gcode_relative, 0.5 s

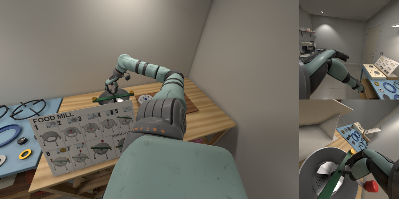R 326 -559 194, 0 2 -100, 89 46 1, 16, tips 13 24 104, 18 52 106, 3 52 106. L 390 249 585, 70 -47 -54, -67 -69 -27, 81, tips 13 10 103, 18 -89 104, 3 -89 105. Base. Head -80 43. Camera 21 -82 631, 10 -72 -69, -98 -17 3

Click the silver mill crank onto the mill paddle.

T1 G91 G1 X-0.2 Y2.7 Z1.1 A-0.8 B-0.1 C-3.4 S0.0
T1 M100 (thumb) 0.9 3.0 -0.5
T1 M100 (index) -0.1 -0.9 -0.5
T2 G91 G1 X-0.1 Y-0.3 Z0.1
